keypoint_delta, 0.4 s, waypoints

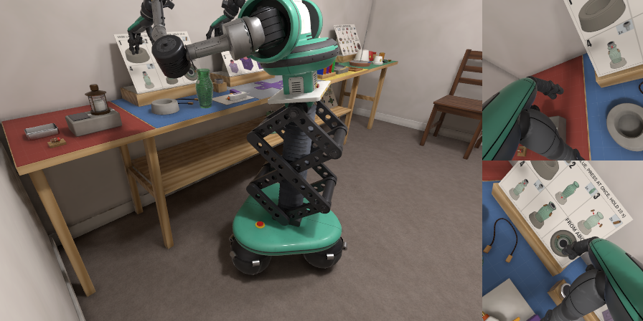R -115 121 1432, 0 100 0, -91 0 41, 96, tips 15 -12 123, 24 105 124, 6 106 125, -10 40 70, -22 39 66. L -392 126 1150, 0 100 0, 91 0 -41, 96, tips 15 12 123, 24 -105 124, 6 -106 125, -10 -40 66, -21 -39 60. Base. Camera 1151, 0 49 87, 100 0 0

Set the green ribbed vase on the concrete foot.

R499501500t500500500i500500500m500500500r500500496l501500494 L499501500t500500500i500500500m500500500r500500500l500500500 B488500495
